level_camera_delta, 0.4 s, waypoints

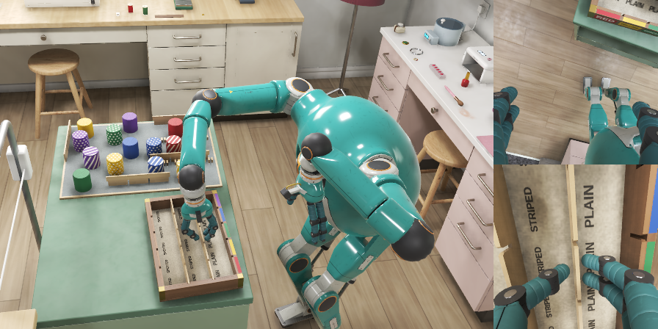R -69 1199 1132, 12 99 3, 96 -12 24, 13, tips 0 -16 145, 12 15 146, -12 15 146. L 208 995 1014, 0 100 1, -43 -1 90, 126, tips 0 75 145, 12 -74 147, -12 -74 147. Base. Camera 1242, 4 63 78, 100 -6 0

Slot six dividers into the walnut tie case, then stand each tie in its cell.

R498444506500498500501t500500500i500501500m500501500 L500500500 B500500500
